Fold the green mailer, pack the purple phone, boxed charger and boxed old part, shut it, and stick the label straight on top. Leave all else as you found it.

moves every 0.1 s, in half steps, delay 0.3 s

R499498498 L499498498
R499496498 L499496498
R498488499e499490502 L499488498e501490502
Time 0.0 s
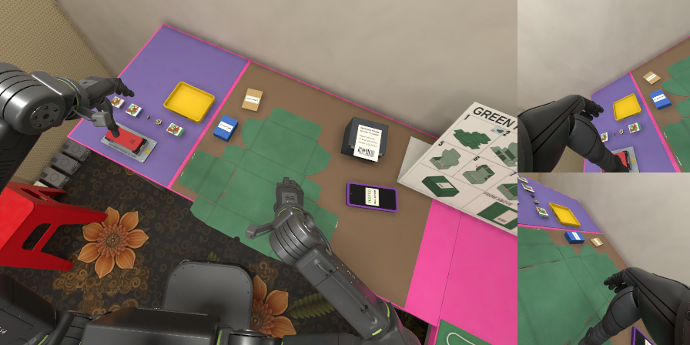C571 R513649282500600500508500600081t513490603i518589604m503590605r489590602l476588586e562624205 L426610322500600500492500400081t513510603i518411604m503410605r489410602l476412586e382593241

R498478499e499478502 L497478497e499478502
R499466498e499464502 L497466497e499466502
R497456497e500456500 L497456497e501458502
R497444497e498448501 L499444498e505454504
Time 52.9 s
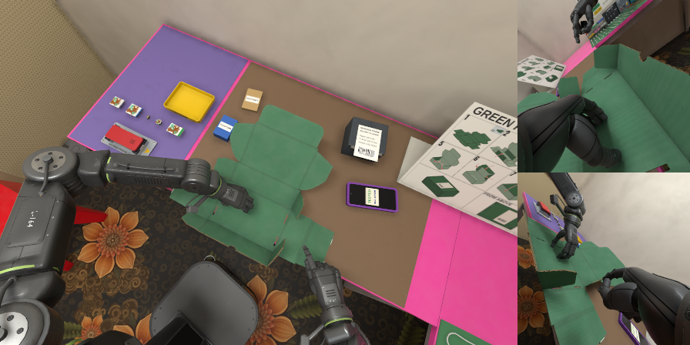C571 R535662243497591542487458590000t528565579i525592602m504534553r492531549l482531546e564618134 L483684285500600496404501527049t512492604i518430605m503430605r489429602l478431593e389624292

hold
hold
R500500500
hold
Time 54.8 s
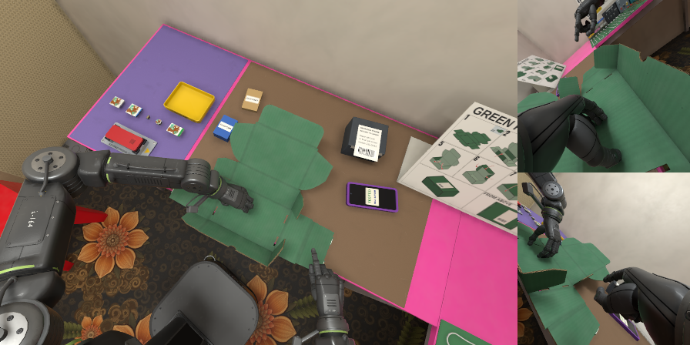C571 R537662241501586550502450586000t527554592i522592603m504532566r492529555l482530548e561623129 L483684285500600496404501527049t512491604i518430605m503430605r489429602l478431593e389624292

Rt498493498r500512498l500515495
Rm500506500r500505499l501506497
Rl500504498
R500502500502500501500l500502499 Lm500492502
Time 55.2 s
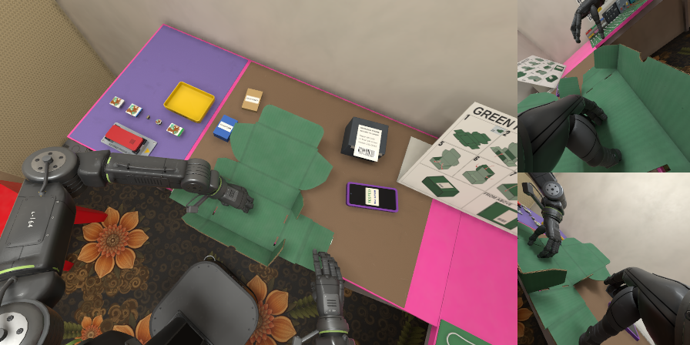C571 R537662241501586550502450586079t514494605i518590604m503582605r490582604l476577591e561623129 L483684285500600496404501527048t512491604i518430605m503431606r489429602l478431593e389624292

R502512499511500499500l500501499
R506524500521498500500
R506546500532498499500
R506564500535496500500l500501500
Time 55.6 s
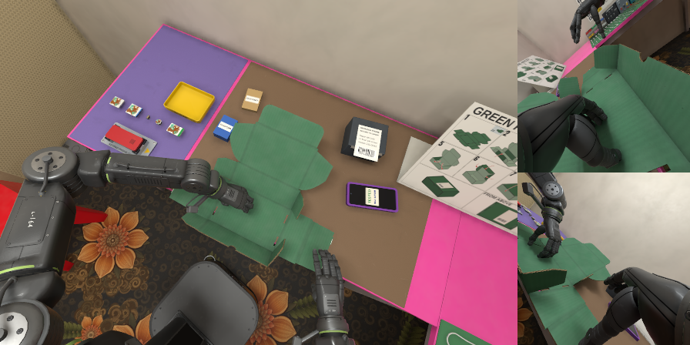C571 R537662241501586550502450586081t513489603i518590604m503589605r490590602l476588586e561623129 L483684285500600496404501527048t512491604i518430605m503430606r489429602l478431593e389624292

R506580500530498498500
R508586502521500498500 Lm499492501
R510568515513502499500
R514538529 Ll499497499
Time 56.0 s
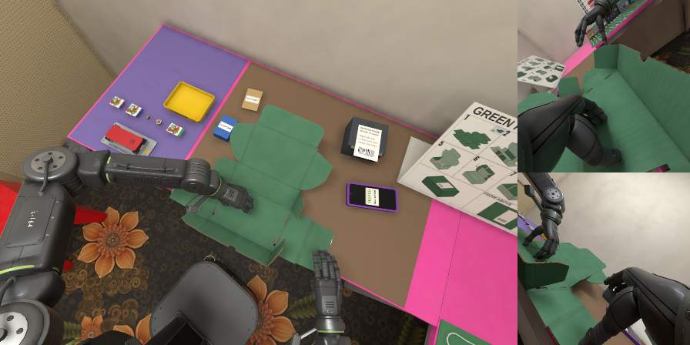C571 R538667242501578562501438578081t513490603i518590604m503589605r490590602l476588585e555635125 L483684285500600496404501527048t512491604i518430605m503430606r489429602l478431593e389624292

R513492535 Lm500492502l499497499
R508456531496500499500
R497430526492496500500
R487422523485492500500
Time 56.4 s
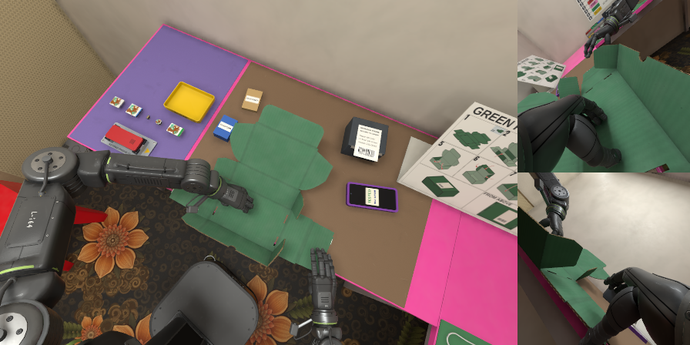C571 R540680244500570572500428570081t513490603i518590604m503589605r490590602l476588586e541653124 L483684285500600496404501527048t512491604i518430605m503430605r489429602l478431593e389624292

R476422524482488499500t500505502
R469424527477486500500 L497512497t500500501
R458430530477484500500t501508503
R450438536476482497500e544398577 Lm501493503
